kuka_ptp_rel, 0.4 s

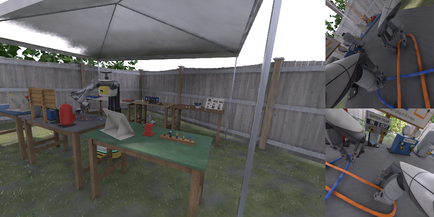R joints 50 39 -80 115 -164 89 -52, 493 -88 20, 13 25 -96, 85 -53 -2, 24, tips 15 31 134, 25 71 135, 7 71 135, -11 43 72. L joints 95 24 -129 80 -143 -8 -131, 605 1 46, 20 -2 -98, -6 100 -3, 1, tips 16 -38 136, 27 -55 136, 6 -55 136, -11 -47 60. Torso joints 835. Base. Camera 1855 1883 586, -90 -40 -19, -41 91 4

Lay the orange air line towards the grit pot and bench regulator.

R: PTP_REL {A1 0.56, A2 -0.03, A3 -0.66, A4 -0.04, A5 0.26, A6 -0.11, A7 0.63}
R: GRIP(17.6)
R: SET_thumb({thumb_x 1.2, thumb_y 3.5, thumb_z -0.2})
R: SET_index({index_x 0.0, index_y -5.0, index_z 0.0})
R: SET_middle({middle_x 0.1, middle_y -4.0, middle_z 0.2})
L: PTP_REL {A1 0.15, A2 0.01, A3 -0.05, A4 0.09, A5 0.04, A6 -0.02, A7 0.08}
L: GRIP(0.0)
SET_torso({t1 -1.1})
